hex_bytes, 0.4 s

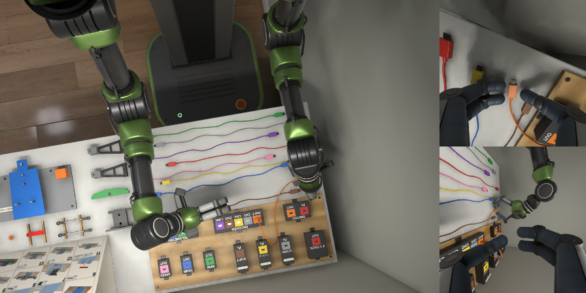R 26 1247 -60, 91 25 32, 22 -97 13, 14, tips 0 -16 129, 12 15 130, -12 15 130. L 248 1395 10, 0 100 0, 43 0 -90, 21, tips 0 20 129, 12 -18 131, -12 -18 131. Base. Camera 1401, 0 100 8, 100 0 0

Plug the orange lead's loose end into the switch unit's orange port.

800800800800800800E34800800800800800800800800800807802836806807800D788007E880180082180680081C806800800800
